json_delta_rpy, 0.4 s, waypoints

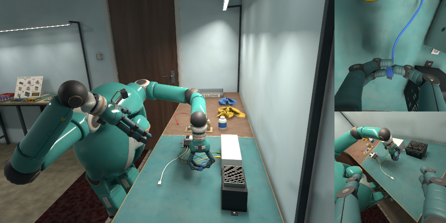R 331 -333 368, 29 73 -61, 73 -58 -35, 126, tips 0 -75 146, 12 74 147, -12 74 147. L 483 -79 62, 4 -6 -100, 96 27 2, 4, tips 0 13 128, 12 -3 131, -12 -14 132. Base. Camera 701 -926 631, -37 87 -31, 93 37 -7

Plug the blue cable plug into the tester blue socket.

{"right": {"position": {"x": 0.1, "y": 0.0, "z": -0.3}, "rotation": {"roll": -0.1, "pitch": 0.0, "yaw": 0.0}}, "left": {"position": {"x": -11.8, "y": 62.3, "z": 24.2}, "rotation": {"roll": -5.3, "pitch": 2.5, "yaw": 24.4}, "grip": 0.00, "thumb": {"thumb_x": 0.0, "thumb_y": -16.5, "thumb_z": -10.4}, "index": {"index_x": 0.0, "index_y": 14.8, "index_z": -10.5}, "middle": {"middle_x": 0.0, "middle_y": 17.1, "middle_z": -10.0}}, "base": {"forward": -0.1, "left": 0.0, "turn_left": 0.0}}
